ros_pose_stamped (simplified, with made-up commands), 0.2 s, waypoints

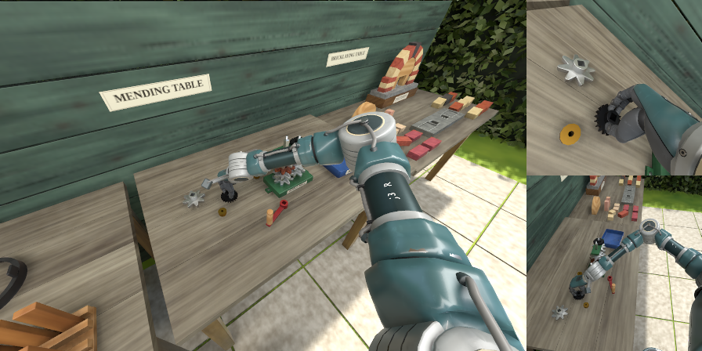R 640 -101 30, 0 0 -100, 98 20 0, 22, tips 15 29 124, 24 65 125, 5 66 125, -10 43 56, -22 42 51. Base. Head -23 42. Camera 132 -35 576, 68 -28 -68, -39 -92 0
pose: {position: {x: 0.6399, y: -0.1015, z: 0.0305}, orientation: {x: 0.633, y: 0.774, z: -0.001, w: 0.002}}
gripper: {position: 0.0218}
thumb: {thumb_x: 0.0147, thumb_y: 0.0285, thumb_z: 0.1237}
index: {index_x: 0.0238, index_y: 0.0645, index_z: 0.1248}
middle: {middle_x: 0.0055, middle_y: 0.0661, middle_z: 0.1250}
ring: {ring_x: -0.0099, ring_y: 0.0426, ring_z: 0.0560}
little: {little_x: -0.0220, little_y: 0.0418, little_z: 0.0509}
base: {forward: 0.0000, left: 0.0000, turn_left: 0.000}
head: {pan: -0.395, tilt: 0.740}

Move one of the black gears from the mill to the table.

pose: {position: {x: 0.6398, y: -0.1014, z: 0.0233}, orientation: {x: 0.634, y: 0.774, z: -0.001, w: 0.004}}
gripper: {position: 0.0072}
thumb: {thumb_x: 0.0180, thumb_y: 0.0580, thumb_z: 0.1119}
index: {index_x: 0.0215, index_y: 0.0512, index_z: 0.1204}
middle: {middle_x: 0.0054, middle_y: 0.0514, middle_z: 0.1192}
ring: {ring_x: -0.0100, ring_y: 0.0426, ring_z: 0.0560}
little: {little_x: -0.0213, little_y: 0.0409, little_z: 0.0517}
base: {forward: -0.0001, left: 0.0002, turn_left: 0.000}
